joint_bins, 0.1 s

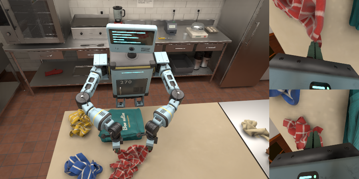R joints 95 25 -93 74 77 -76 -40, 589 -155 923, 15 0 -99, -99 0 -15, 2. L joints 93 13 -90 64 -105 77 -59, 596 78 921, 14 -1 -99, -92 36 -14, 2. Torso joints 490. Base. Camera 1165 -128 2004, -74 11 -67, 12 99 3

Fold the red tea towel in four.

131 132 130 138 124 127 134 10 132 135 129 140 125 129 139 0 128 128 128 128
